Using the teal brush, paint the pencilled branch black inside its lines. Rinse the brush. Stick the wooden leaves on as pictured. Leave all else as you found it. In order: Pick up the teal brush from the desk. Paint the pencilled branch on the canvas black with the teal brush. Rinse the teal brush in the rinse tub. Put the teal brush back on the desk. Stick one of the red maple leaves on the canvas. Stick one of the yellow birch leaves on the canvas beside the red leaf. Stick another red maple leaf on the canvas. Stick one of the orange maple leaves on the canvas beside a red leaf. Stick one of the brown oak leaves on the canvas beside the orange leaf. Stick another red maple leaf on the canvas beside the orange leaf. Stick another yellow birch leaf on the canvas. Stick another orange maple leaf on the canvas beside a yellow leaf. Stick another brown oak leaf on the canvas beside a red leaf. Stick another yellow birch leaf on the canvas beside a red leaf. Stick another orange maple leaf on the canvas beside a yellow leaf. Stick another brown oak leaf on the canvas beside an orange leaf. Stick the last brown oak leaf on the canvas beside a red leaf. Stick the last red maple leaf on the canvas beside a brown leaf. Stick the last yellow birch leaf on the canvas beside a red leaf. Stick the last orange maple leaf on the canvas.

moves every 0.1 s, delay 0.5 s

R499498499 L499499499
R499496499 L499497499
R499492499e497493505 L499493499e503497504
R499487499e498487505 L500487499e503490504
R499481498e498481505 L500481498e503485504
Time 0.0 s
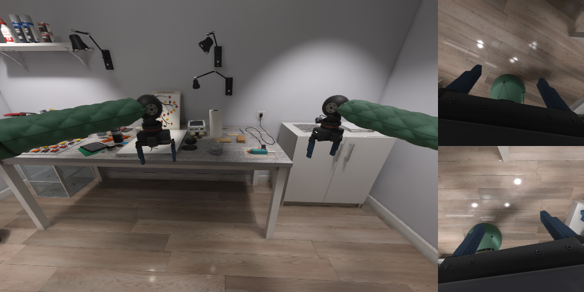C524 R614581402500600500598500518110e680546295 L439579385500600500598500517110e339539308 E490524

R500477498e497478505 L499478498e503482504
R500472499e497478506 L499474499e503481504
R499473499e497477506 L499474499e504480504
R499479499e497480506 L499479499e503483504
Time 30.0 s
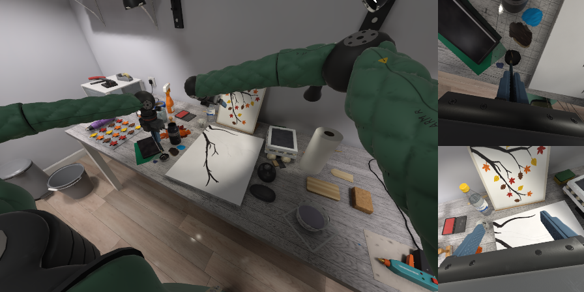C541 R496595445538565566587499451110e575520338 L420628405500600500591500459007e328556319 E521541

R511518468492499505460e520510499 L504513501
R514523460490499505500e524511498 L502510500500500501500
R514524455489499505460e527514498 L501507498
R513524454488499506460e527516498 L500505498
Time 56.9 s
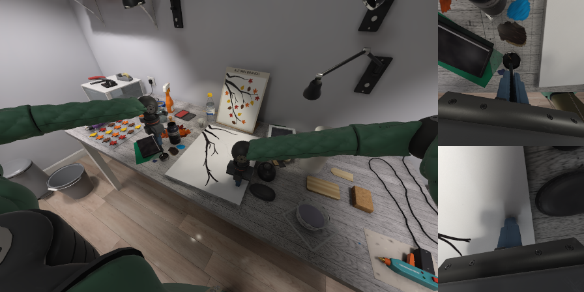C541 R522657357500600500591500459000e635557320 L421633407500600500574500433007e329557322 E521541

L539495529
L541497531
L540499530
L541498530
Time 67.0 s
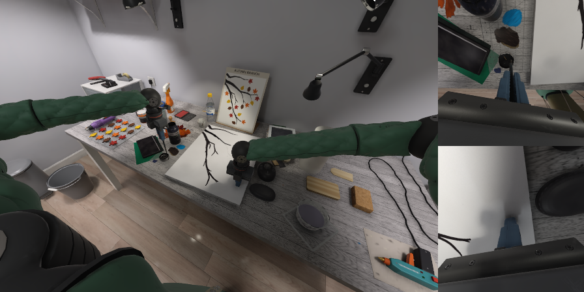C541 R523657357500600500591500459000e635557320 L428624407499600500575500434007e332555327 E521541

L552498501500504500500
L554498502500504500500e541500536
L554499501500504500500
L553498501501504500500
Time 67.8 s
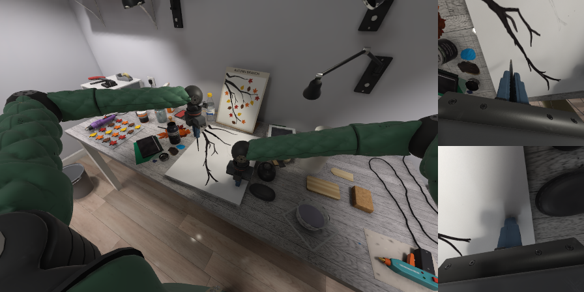C541 R522656357500600500591500459000e634556320 L474623409499600499567500426007e360555358 E521541

L536505500
L521509500500501500500
L510506499
hold
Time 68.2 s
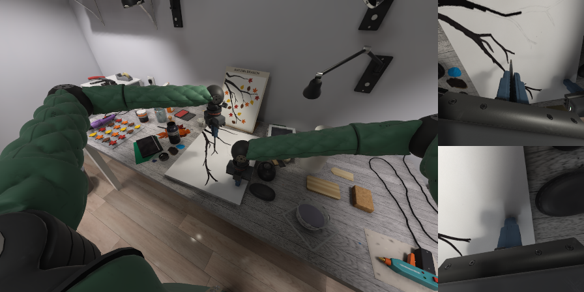C541 R522656357500600500591500459000e634556319 L497623410499600499562500422007e378556370 E521541

hold
L500503499
L501508499
L501509499
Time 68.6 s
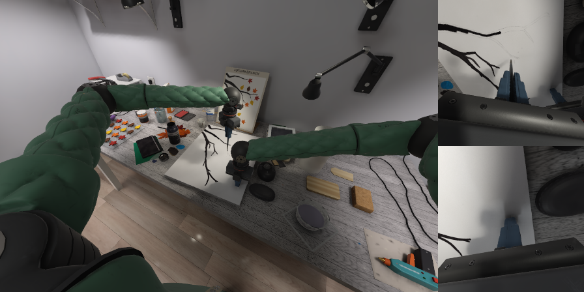C541 R521657357500600500591500459000e633556320 L512626410499600500559500420007e392557377 E521541

L501506499
hold
L501500498
L503500496501502499500
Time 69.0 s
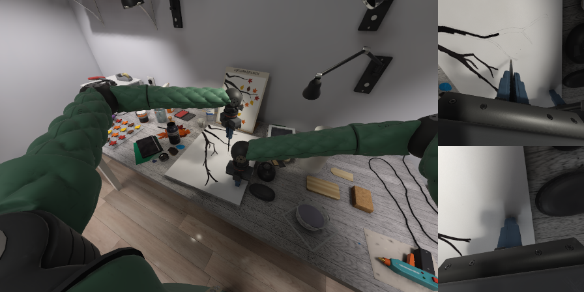C541 R521657357500600500591500459000e633556320 L513627411499600500559500419007e393558377 E521541

L505500493500503499500
L505500491499503500500
L506500490
L506499491500501500500
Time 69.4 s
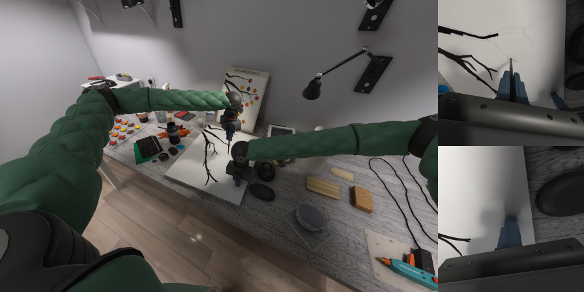C541 R521657357500600500591500459000e633556320 L513630410499600499559500419007e393560377 E521541

L505499491
L503500494
L502499498
L504495502499498499500e508499503
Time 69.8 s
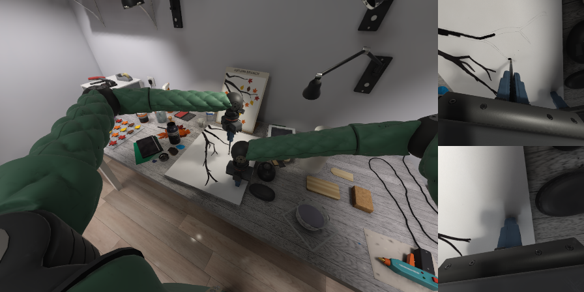C541 R522657357500600500591500459000e634557320 L515630409499600500557501418007e394560377 E521541

L508492506499495499500
L515493513500491500500
L521497520500487500500
L524498523501485500500
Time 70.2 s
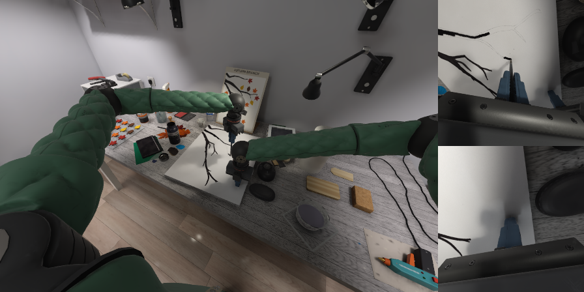C541 R521657357500600500591500459000e633556320 L516630406499600501556501417007e395560378 E521541

L523499523501485500500e530501509
L518499518501488500500e526503507
L513499513501492500500e520504505
L507502506500496500500
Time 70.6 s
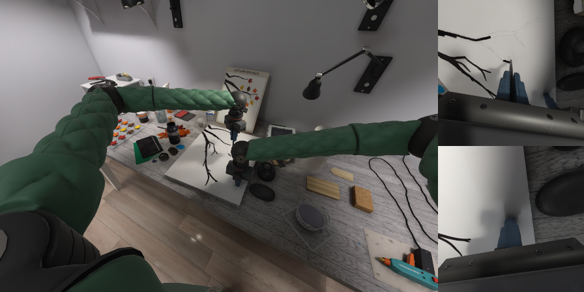C541 R522657357500600500591500459000e634556320 L520628409499600499562500422007e399559379 E521541

L503505501500498500500
hold
L500500499
L498499501
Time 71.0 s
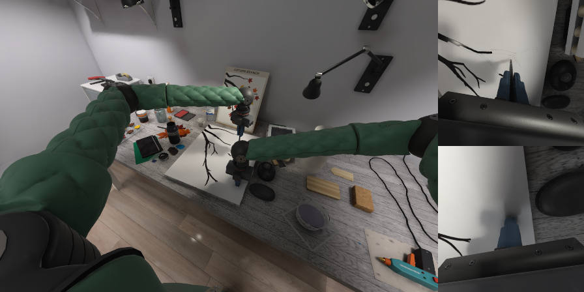C541 R521656357500600500591500459000e633556319 L529629419499600499577500437007e409559382 E521541

L495500503
L492500505501499500500
L489500507501498501500
L488499507500497501500
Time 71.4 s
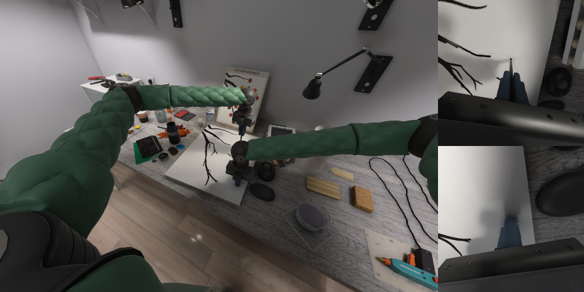C541 R521656357500600500591500459000e633556320 L531630421499600499580500440007e412560383 E521541

L488499507500495501500
L490500506501493501500
L491500505501491500500
L491500504500492500500
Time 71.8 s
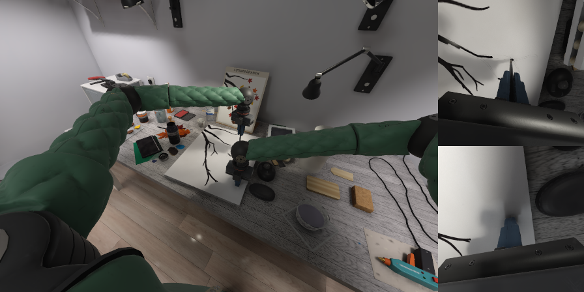C541 R521656357500600500591500459000e633556320 L529630423500600499580500441007e410560383 E521541

L490500503500494501500
L490500503501496501500
L489500504501497501500
L488499504500498501500e500500500
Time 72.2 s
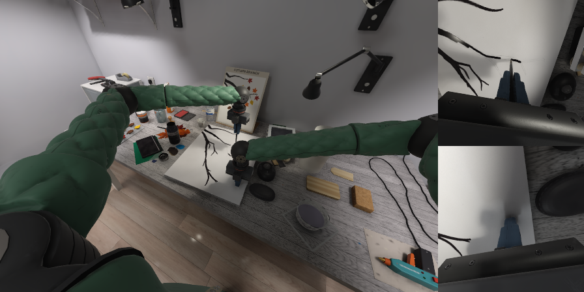C541 R521656357500600500591500459000e633556320 L525630426500600499585500447007e407560382 E521541

L488500504500498501500
L488500505500497501500
L488500504500497501500
L489500504
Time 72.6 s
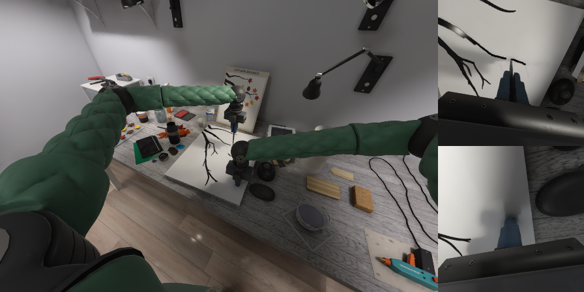C541 R521656357500600500591500459000e633556320 L521630428500600500589500455007e404560381 E521541

L490499503
L491500502501504501500
L492500502501508501500
L493500502500512501500
